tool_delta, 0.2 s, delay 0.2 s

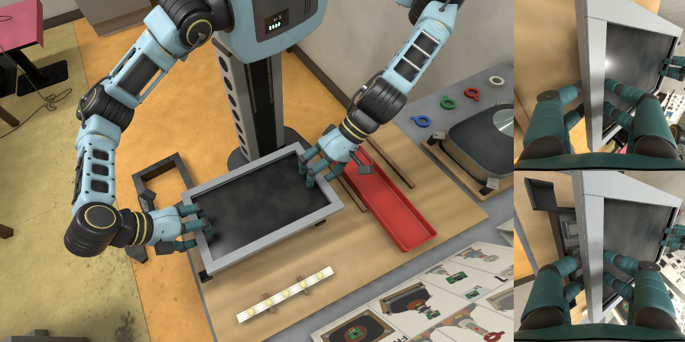R -173 557 212, 60 76 27, 68 -65 32, 12, tips 19 -18 129, 19 11 126, -19 11 126, -19 -18 129. L 65 557 324, -59 76 -28, -69 -65 -32, 13, tips 19 12 127, 19 -17 129, -19 -17 129, -19 11 126. Base. Camera 1423, -9 84 53, 99 10 0

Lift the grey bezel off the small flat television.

R500589575502500500488t500512495i500492498m500492498r500519491 L499414424502499500487t500496499i500519491m500520490r500493499 B500500500
